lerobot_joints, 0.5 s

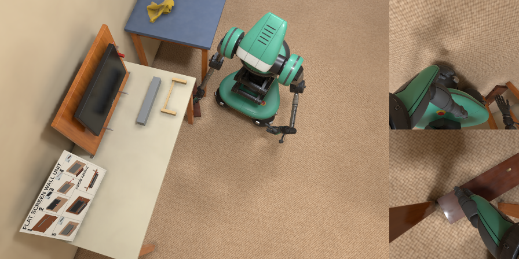R joints 24 17 -11 31 52 -12 82, 354 -350 99, 49 50 -71, -19 -74 -65, 29, tips 55 104 74, 26 143 97, 5 151 104, -17 145 97, -40 123 85. L joints 2 14 19 80 54 -84 56, 272 263 279, -6 -96 -27, 10 -27 96, 96, tips 15 12 123, 21 -106 124, 4 -106 125, -13 -106 122, -28 -104 102. Torso joints 17. Base. Camera 1237 208 2302, -30 -20 -93, -52 85 -2
{"right_j1.pos": 24.1, "right_j2.pos": 17.4, "right_j3.pos": -11.4, "right_j4.pos": 31.2, "right_j5.pos": 52.4, "right_j6.pos": -11.7, "right_j7.pos": 82.1, "right_grip.pos": 30, "right_thumb_x.pos": 55.5, "right_thumb_y.pos": 103.7, "right_thumb_z.pos": 74.4, "right_index_x.pos": 26.5, "right_index_y.pos": 143.2, "right_index_z.pos": 96.6, "right_middle_x.pos": 4.5, "right_middle_y.pos": 151.4, "right_middle_z.pos": 104.1, "right_ring_x.pos": -17.3, "right_ring_y.pos": 145.0, "right_ring_z.pos": 97.1, "right_little_x.pos": -39.7, "right_little_y.pos": 123.0, "right_little_z.pos": 84.7, "left_j1.pos": 1.7, "left_j2.pos": 13.7, "left_j3.pos": 19.4, "left_j4.pos": 80.1, "left_j5.pos": 54.3, "left_j6.pos": -84.4, "left_j7.pos": 55.8, "left_grip.pos": 100, "left_thumb_x.pos": 15.3, "left_thumb_y.pos": 12.1, "left_thumb_z.pos": 123.0, "left_index_x.pos": 21.1, "left_index_y.pos": -105.8, "left_index_z.pos": 124.2, "left_middle_x.pos": 3.9, "left_middle_y.pos": -106.3, "left_middle_z.pos": 125.3, "left_ring_x.pos": -12.7, "left_ring_y.pos": -106.4, "left_ring_z.pos": 121.5, "left_little_x.pos": -28.4, "left_little_y.pos": -104.5, "left_little_z.pos": 102.2, "t1.pos": 17.5, "forward.pos": 0.0, "left.pos": 0.0, "turn_left.pos": 0.0}

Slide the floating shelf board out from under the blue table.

{"right_j1.pos": 20.5, "right_j2.pos": 15.5, "right_j3.pos": -8.5, "right_j4.pos": 37.6, "right_j5.pos": 43.8, "right_j6.pos": -14.4, "right_j7.pos": 88.4, "right_grip.pos": 29, "right_thumb_x.pos": 55.5, "right_thumb_y.pos": 103.6, "right_thumb_z.pos": 74.5, "right_index_x.pos": 26.7, "right_index_y.pos": 143.1, "right_index_z.pos": 96.7, "right_middle_x.pos": 4.3, "right_middle_y.pos": 149.5, "right_middle_z.pos": 106.4, "right_ring_x.pos": -17.2, "right_ring_y.pos": 145.2, "right_ring_z.pos": 97.0, "right_little_x.pos": -39.9, "right_little_y.pos": 122.9, "right_little_z.pos": 84.3, "left_j1.pos": 1.7, "left_j2.pos": 13.7, "left_j3.pos": 19.4, "left_j4.pos": 80.1, "left_j5.pos": 54.3, "left_j6.pos": -84.4, "left_j7.pos": 55.8, "left_grip.pos": 100, "left_thumb_x.pos": 15.6, "left_thumb_y.pos": 12.6, "left_thumb_z.pos": 123.3, "left_index_x.pos": 21.0, "left_index_y.pos": -105.4, "left_index_z.pos": 124.4, "left_middle_x.pos": 4.0, "left_middle_y.pos": -106.3, "left_middle_z.pos": 125.3, "left_ring_x.pos": -12.6, "left_ring_y.pos": -105.8, "left_ring_z.pos": 121.5, "left_little_x.pos": -28.4, "left_little_y.pos": -104.6, "left_little_z.pos": 102.3, "t1.pos": 17.5, "forward.pos": 0.1, "left.pos": -0.1, "turn_left.pos": 0.0}
